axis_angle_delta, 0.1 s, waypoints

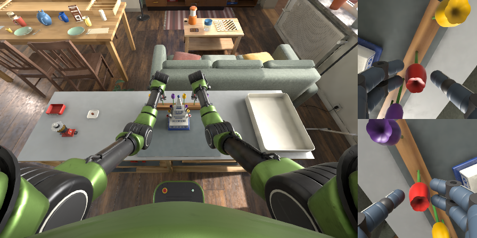R 730 -121 966, 0 0 -100, -94 33 0, 32, tips 0 -25 146, 12 24 147, -12 25 147. L 728 121 966, 0 -1 -100, 94 35 0, 34, tips 0 26 146, 12 -25 147, -12 -26 147. Base. Head 0 60. Camera 103 0 1734, 49 0 -87, 0 -100 0

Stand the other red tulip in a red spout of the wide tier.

right position: 0.0 0.0 -0.2; rotation: 0.01 -0.79 -0.61 0.8; gripper: 2.3; thumb: 0.0 0.5 0.0; index: 0.0 -0.5 0.0; middle: 0.0 -0.5 0.0
left position: 0.0 0.0 -0.3; rotation: -0.28 -0.96 -0.04 0.1; gripper: 2.4; thumb: 0.0 -0.6 0.0; index: 0.0 0.6 0.0; middle: 0.0 0.6 0.0
base: 0.0 0.0 0.0
head: -0.1 -0.6
